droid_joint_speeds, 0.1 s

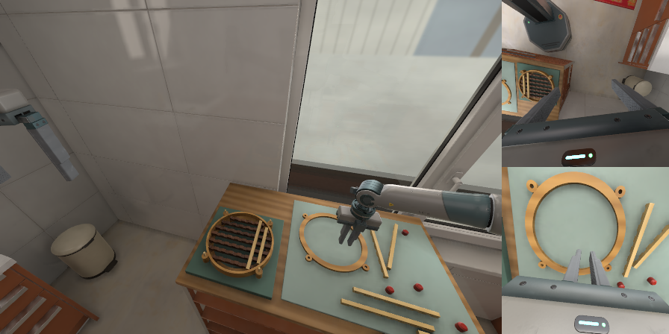R joints 77 63 -101 106 -102 70 64, 529 -409 74, -1 0 -100, -33 -94 0, 21. L joints 128 67 -99 109 113 -110 45, 474 425 499, 0 0 -100, 0 100 0, 128. Torso joints 800. Base. Camera 142 -6 741, 80 -6 -59, -7 -100 0

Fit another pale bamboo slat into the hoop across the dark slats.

[-0.07, 0.26, 0.02, -0.31, 0.14, -0.12, -0.60, 0.84, 0.00, 0.00, 0.00, 0.00, 0.00, 0.00, 0.00, 0.00, 0.002, 0.000, 0.000, 0.00]
